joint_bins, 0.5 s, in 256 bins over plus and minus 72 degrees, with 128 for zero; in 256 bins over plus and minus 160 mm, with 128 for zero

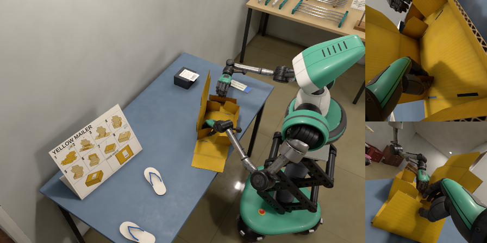R joints 41 37 -25 62 121 -93 -93, 499 -198 88, -5 65 -76, -6 76 65, 25, tips 15 26 124, 21 67 125, 4 66 125, -12 65 122, -28 69 109. L joints 26 29 -36 110 31 -63 -29, 504 75 24, 35 16 -92, -44 90 -1, 0, tips 14 -42 124, 19 -56 126, 5 -52 125, -11 -47 120, -27 -49 109. Torso joints 247. Base. Camera 207 1252 1462, 24 -62 -74, -93 -37 0

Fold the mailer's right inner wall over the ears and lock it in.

135 133 121 132 114 127 132 44 128 127 128 128 123 128 128 122 128 128 121 128 128 121 128 128 128 128 128 128 128 128 0 128 128 128 128 128 128 128 128 128 128 128 128 128 128 128 128 128 128 128
